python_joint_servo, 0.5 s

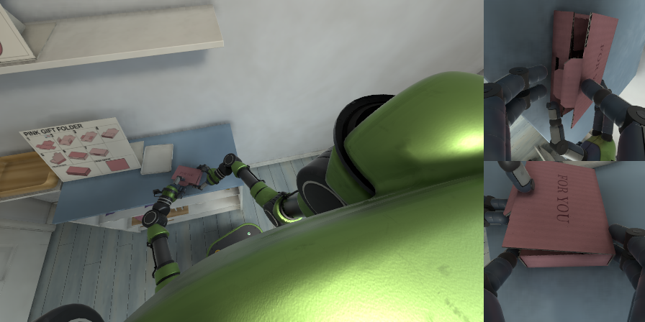R joints -5 1 73 66 -82 6, 511 0 21, 56 64 -53, 76 -65 3, 86, tips 0 -50 146, 12 53 146, -12 53 147. L joints 0 -14 91 92 -42 79, 504 83 45, 49 -46 -74, 54 -50 67, 36, tips 0 27 145, 12 -26 147, -12 -26 147. Torso joints 707. Base. Camera 87 -32 893, 40 -23 -89, -51 -86 0
right.servo_j([-0.092, 0.010, 1.274, 1.157, -1.425, 0.105])
right.gripper.move(0.086)
right.move_thumb(0.000, -0.050, 0.146)
right.move_index(0.012, 0.053, 0.146)
right.move_middle(-0.012, 0.053, 0.147)
left.servo_j([-0.001, -0.237, 1.587, 1.614, -0.739, 1.387])
left.gripper.move(0.036)
left.move_thumb(0.000, 0.027, 0.145)
left.move_index(0.012, -0.026, 0.147)
left.move_middle(-0.012, -0.026, 0.147)
torso.move(0.707)
base.move(0.000, 0.000, 0.000)

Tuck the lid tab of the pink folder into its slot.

right.servo_j([-0.092, 0.012, 1.269, 1.157, -1.425, 0.103])
right.gripper.move(0.071)
right.move_thumb(0.000, -0.030, 0.145)
right.move_index(0.012, 0.037, 0.146)
right.move_middle(-0.012, 0.030, 0.146)
left.servo_j([-0.090, -0.193, 1.717, 1.031, -0.724, 1.960])
left.gripper.move(0.032)
left.move_thumb(0.000, 0.025, 0.145)
left.move_index(0.012, -0.023, 0.146)
left.move_middle(-0.012, -0.024, 0.146)
